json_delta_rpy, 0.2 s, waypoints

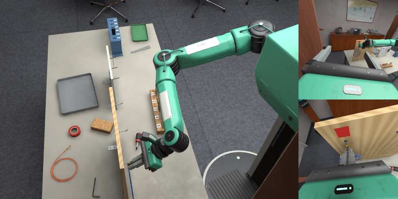R 749 -56 325, 76 -21 -62, -26 -96 0, 4. L 415 384 562, 83 -55 -7, -56 -83 -8, 110. Base. Camera 915 450 1348, -28 -58 -77, -90 43 0

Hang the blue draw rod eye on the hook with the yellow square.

{"right": {"position": {"x": -1.1, "y": 0.2, "z": 0.0}, "rotation": {"roll": 0.3, "pitch": 0.7, "yaw": 0.0}, "grip": 0.00}, "left": {"rotation": {"roll": 0.1, "pitch": -0.1, "yaw": 0.0}}, "base": {"forward": 0.0, "left": -0.1, "turn_left": 0.0}}
